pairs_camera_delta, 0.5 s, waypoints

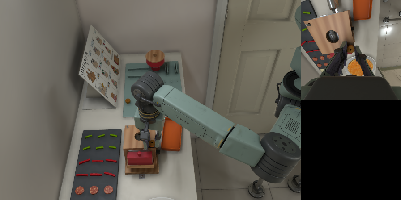R 5 136 997, 5 69 72, 98 11 -18, 20. Camera 1728, -5 -69 -73

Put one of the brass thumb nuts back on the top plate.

position x=+0 y=+1 z=+1 rotation rx=+3.8 ry=+48.2 rz=+51.1 grip=-20
